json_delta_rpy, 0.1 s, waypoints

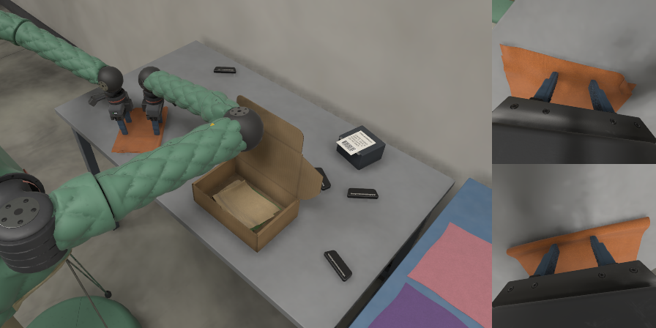R 671 178 22, -3 2 -100, -73 -69 0, 60. L 589 266 21, 5 -5 -100, 73 69 0, 59. Base. Camera 25 -889 1052, 51 48 -72, 69 -72 1

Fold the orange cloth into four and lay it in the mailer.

{"right": {"position": {"x": 0.0, "y": 0.0, "z": -2.0}}, "left": {"position": {"x": 0.0, "y": 0.0, "z": -2.0}}, "base": {"forward": -0.1, "left": 0.1, "turn_left": 0.0}}
